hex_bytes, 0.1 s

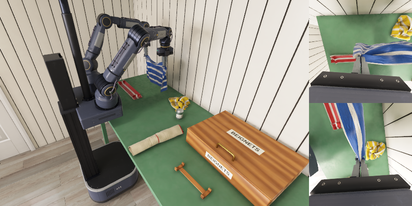R 72 438 1203, 0 100 3, 93 -1 38, 3. L -77 438 1462, 3 100 1, 42 0 -91, 3. Base. Camera 794, 0 55 84, 100 1 0

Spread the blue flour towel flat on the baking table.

7A38157738047EA755F687E581E77C7FF7E4774F82800800800
